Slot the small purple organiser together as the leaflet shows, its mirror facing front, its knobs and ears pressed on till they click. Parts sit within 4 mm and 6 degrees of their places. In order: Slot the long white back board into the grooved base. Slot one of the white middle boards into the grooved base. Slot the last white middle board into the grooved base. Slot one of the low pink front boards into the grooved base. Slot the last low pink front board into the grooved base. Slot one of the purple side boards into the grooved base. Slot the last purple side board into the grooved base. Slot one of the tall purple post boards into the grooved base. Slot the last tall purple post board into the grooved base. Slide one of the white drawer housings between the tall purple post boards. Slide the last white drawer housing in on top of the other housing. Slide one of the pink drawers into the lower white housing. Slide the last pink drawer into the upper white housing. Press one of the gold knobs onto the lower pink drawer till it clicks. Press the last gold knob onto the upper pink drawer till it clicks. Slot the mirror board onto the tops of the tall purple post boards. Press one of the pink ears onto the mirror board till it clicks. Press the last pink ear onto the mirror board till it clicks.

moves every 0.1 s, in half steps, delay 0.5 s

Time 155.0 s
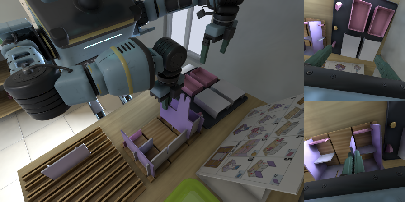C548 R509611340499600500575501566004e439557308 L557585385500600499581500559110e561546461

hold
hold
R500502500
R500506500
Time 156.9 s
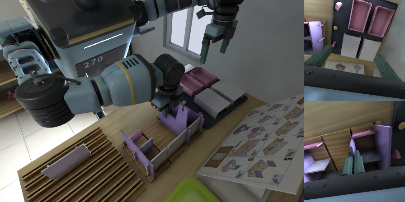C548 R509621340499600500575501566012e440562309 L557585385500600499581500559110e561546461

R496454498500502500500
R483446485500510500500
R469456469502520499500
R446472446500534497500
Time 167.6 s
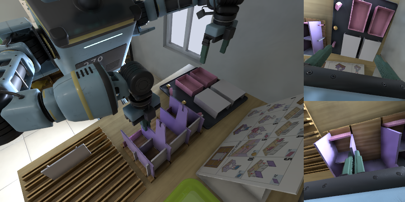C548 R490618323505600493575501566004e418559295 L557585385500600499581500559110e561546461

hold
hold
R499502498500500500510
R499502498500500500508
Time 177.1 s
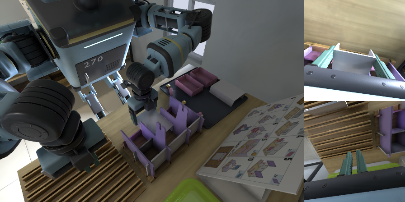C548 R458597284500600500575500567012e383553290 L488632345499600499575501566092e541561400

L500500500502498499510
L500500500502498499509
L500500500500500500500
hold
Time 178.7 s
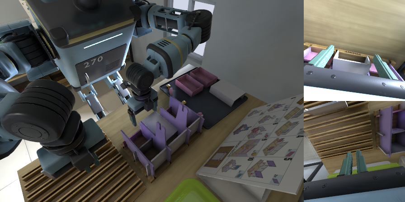C548 R458597284500600500575500567012e383553290 L487632347500600500575500567101e541561400

hold
hold
hold
L504500495
L510498487
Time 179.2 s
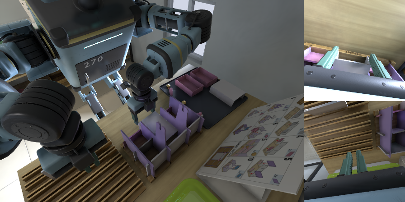C548 R458597284500600500575500567012e383553290 L487632347500600500575500567065e541561400

L517498482
L520500480
L520500480
L517500479
L512500486
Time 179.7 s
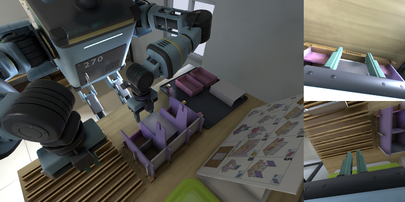C548 R458597284500600500575500567012e383553290 L487632346500600500574500567060e541561400

L505500494
L502500499
hold
hold
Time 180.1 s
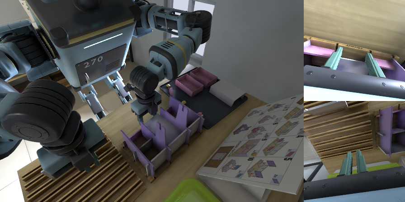C548 R458597284500600500575500567012e383553290 L491632342500600500575500567060e541561399

L493490508500500500540
L487480520500500500540
L499476531500500500535
L517478545500502500500
L535486572e547482562
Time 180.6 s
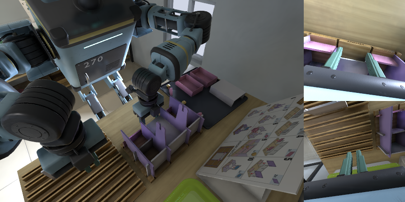C548 R458597284500600500575500567012e383553290 L492632340500600499575500567060e541562399

L546496596500502500500e555482582
L554500610500502500500
L558500612500504500500
L566502610
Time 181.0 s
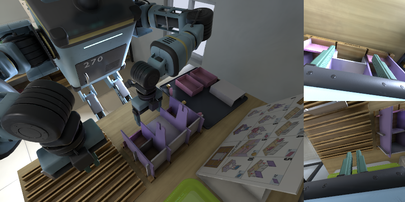C548 R458597284500600500575500567012e383553290 L493627347500600499575500566102e544559404

L573500603502504499500
L586500593
L595500581503504500500e516500633
L605500566503504500500e505502625
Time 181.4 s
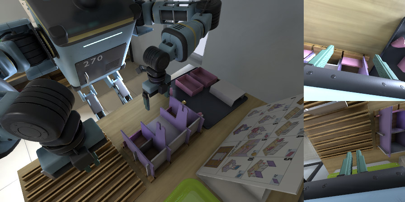C548 R458597284500600500575500567012e382552290 L504626369500600498576501565102e556556424

L612498551500504500500e495508609
L621498536e491506587
L624500524502504499500
L625500513
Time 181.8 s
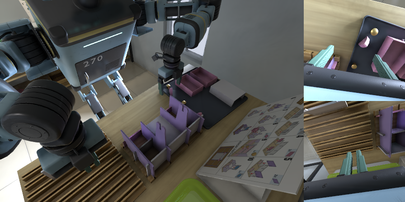C548 R458597284500600500575500567012e383553290 L522626389500600499578501563102e563557454

L626500504502502499500
L620500499500502500500
L609500498
L583500497500502497500e503494485
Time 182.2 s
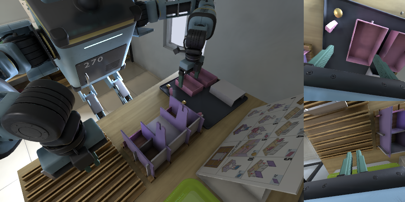C548 R458597284500600500575500567012e383553290 L547626397500600499580501561102e561559473

L553500497500502497500
L528498497
hold
hold
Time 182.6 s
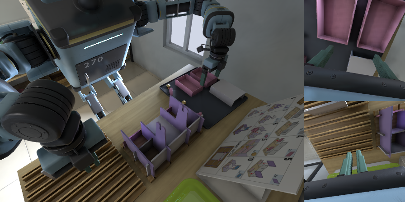C548 R458597284500600500575500567012e383553290 L573626398499600499581501559102e561560474

hold
L499522498
L499542498
L500550500
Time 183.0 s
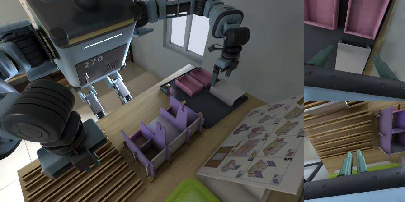C548 R458597284500600500575500567012e383553290 L580626398500600499581500559102e561559473

L502544499
L500528500
hold
hold
hold
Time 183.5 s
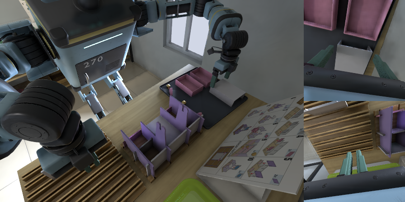C548 R458597284500600500575500567012e383553290 L580632397501600499581500559102e562562472

L500500500500500500460
L500500500500500500460
L500500500500500500460
L500500500500500500490
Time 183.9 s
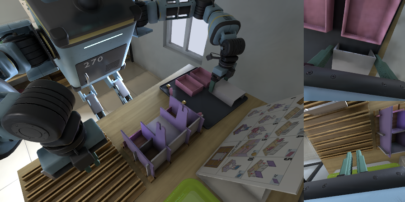C548 R458597284500600500575500567012e383553290 L580636397501600499581500559102e562563471

L500500500500500500490
L500500500500500500490
hold
hold
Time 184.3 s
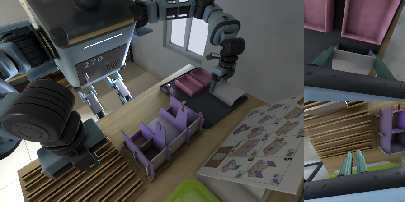C548 R458597284500600500575500567012e383553290 L580636397501600499581500559092e562563471

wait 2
L500478500
L494454499
L474442495
L448446492
L417454487500498500500e500478503
L396462486e498480497
L385466482501496502500e501480482
L384468480501496502500e504484472
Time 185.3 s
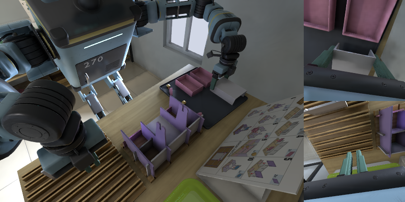C548 R458597284500600500575500567012e383553290 L579630397501600499581500559092e561561472

L385466474e504478459
L387466468500498503500e502470440
L393466458500496503500
L394466450500496500500
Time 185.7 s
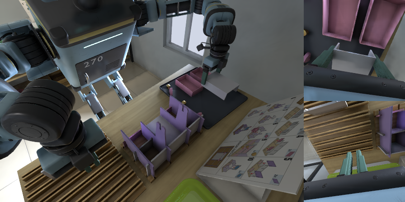C548 R458597284500600500575500567012e383553290 L560621395501600499580500560092e561557472

L398466442
L403466436498498501500e479462393
L407466428500496503500
L412466421
